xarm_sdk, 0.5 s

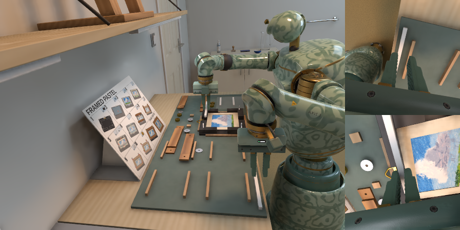R 510 61 86, 1 2 -100, -100 -2 -1, 9. L 332 575 108, -1 -1 -100, 100 -1 -1, 17. Base. Camera 414 1149 531, 22 -89 -40, -98 -19 -10
right.set_servo_cartesian([510.3, 61.2, 86.3, -179.3, 1.2, -88.6])
right.set_gripper_position(67)
left.set_servo_cartesian([331.9, 575.5, 108.2, -179.4, 0.6, 89.4])
left.set_gripper_position(134)
base.move(0.0, 0.0, 0.0)

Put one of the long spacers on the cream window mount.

right.set_servo_cartesian([504.3, 77.1, 69.5, -180.0, -2.4, -89.5])
right.set_gripper_position(46)
left.set_servo_cartesian([331.6, 575.3, 107.8, -179.4, 0.6, 89.4])
base.move(0.0, 0.1, 0.0)
